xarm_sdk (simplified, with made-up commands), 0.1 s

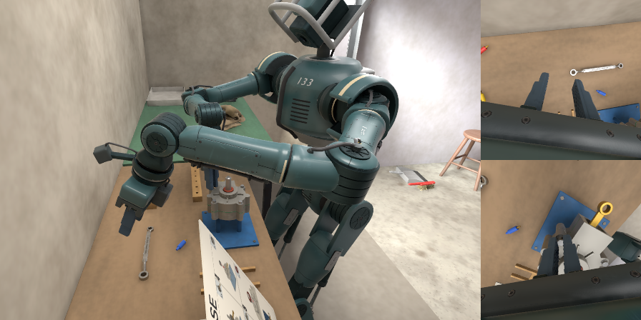R 387 41 140, -1 0 -100, -86 -50 1, 9. L 614 254 221, 35 -23 -91, -53 -85 1, 38. Base. Camera 606 782 598, -34 -83 -44, -93 37 2
right.set_servo_cartesian([387.1, 40.8, 139.9, 179.5, 0.5, -59.8])
right.set_gripper_position(72)
left.set_servo_cartesian([614.5, 253.5, 221.3, 179.6, -24.6, -31.9])
left.set_gripper_position(290)
base.move(0.0, 0.0, 0.0)

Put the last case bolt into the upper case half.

right.set_servo_cartesian([388.8, 40.6, 139.0, 179.7, -0.1, -76.3])
right.set_gripper_position(188)
left.set_servo_cartesian([615.1, 253.7, 220.6, 179.6, -24.6, -31.9])
base.move(0.1, 0.0, 0.0)
